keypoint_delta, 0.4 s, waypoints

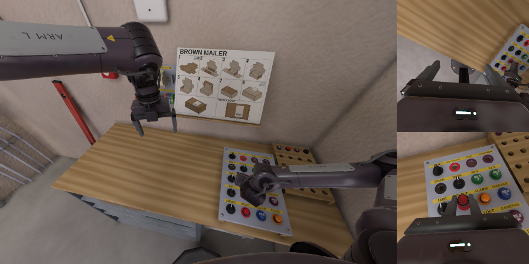R 240 613 321, 26 71 66, 93 0 -37, 27. L -147 333 356, 0 100 0, 98 0 18, 110. Base. Camera 733, 0 69 72, 100 0 0

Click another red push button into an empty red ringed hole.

R500520500525501490475501510 L500500500500500500500500500 B500500500
